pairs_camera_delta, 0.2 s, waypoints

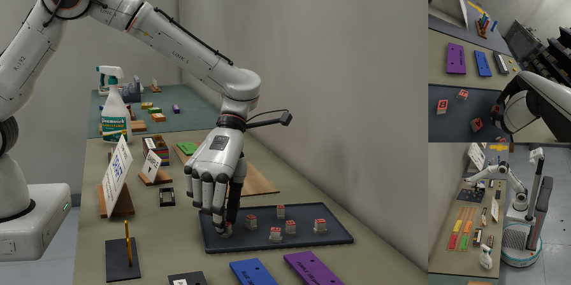R 25 165 1053, 3 97 25, -45 24 -86, 12, tips 22 43 176, 22 92 177, 9 62 104, -14 57 93, -30 56 84. Base. Camera 464, -3 -97 -25

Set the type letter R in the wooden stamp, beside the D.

position x=+0 y=+4 z=+1 rotation rx=+0.0 ry=-0.1 rz=-0.1 grip=-3 thumb thumb_x=+0 thumb_y=+3 thumb_z=-1 index index_x=+0 index_y=-4 index_z=-1 middle middle_x=+0 middle_y=+0 middle_z=-1 ring ring_x=+0 ring_y=+0 ring_z=-1 little little_x=+0 little_y=+0 little_z=-1 | base forward=+0 left=+0 turn_left=+0.0
